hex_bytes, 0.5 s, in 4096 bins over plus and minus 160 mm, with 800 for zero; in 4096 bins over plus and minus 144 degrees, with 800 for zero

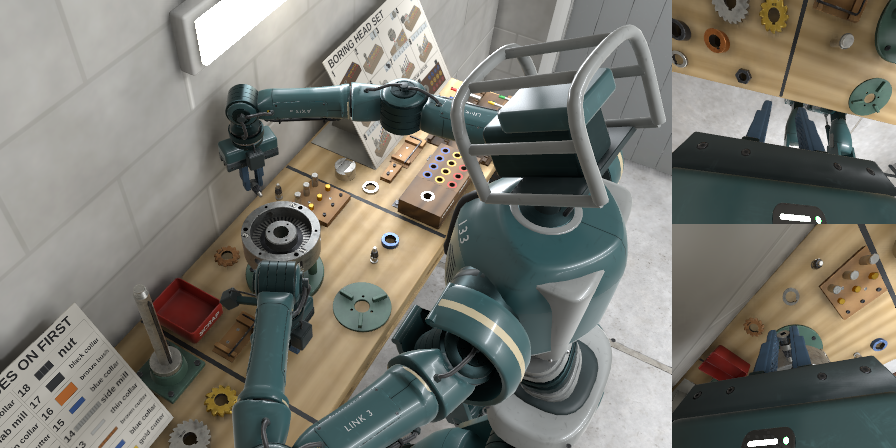R -181 1060 1032, -1 100 0, 88 0 47, 17. L -87 1019 589, 0 100 0, 51 0 86, 34. Base. Camera 1219, 0 76 65, 100 0 0

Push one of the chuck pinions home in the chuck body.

7BE7FB8E37F97FF7FFFFF800800800800800800B0D800800800
